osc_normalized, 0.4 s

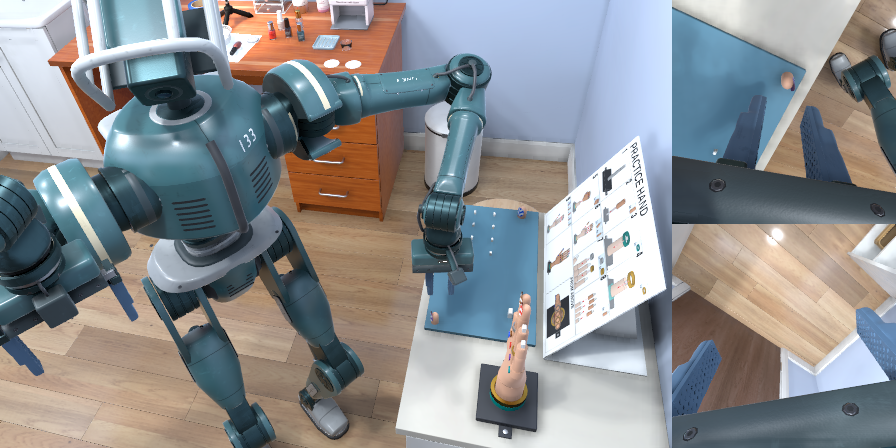R 306 -282 490, 0 0 -100, 0 100 0, 110. L 341 292 145, 0 0 -100, -63 -77 0, 29. Base. Camera 837 -217 1036, -61 36 -70, 59 80 -10

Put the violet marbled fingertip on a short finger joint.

[0.000, 0.000, 0.000, 0.000, 0.000, 0.000, -1.00, -0.101, -0.001, -0.433, -0.009, 0.001, 0.075, 0.46, 0.000, 0.000, 0.000]
